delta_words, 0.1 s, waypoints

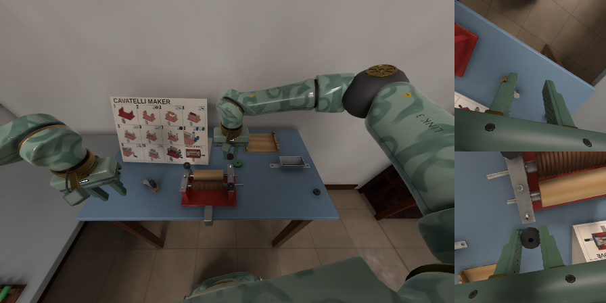R 11 434 368, -2 100 0, -100 -2 -3, 24. L -319 394 196, 1 100 1, -95 1 -33, 36. Base. Camera 592, 0 74 67, 100 0 0

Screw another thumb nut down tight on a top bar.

R right 2 down 10 near 12 tipnear 1 ccw 13 tipright 1 close 24 L down 1 away 1 B500500500
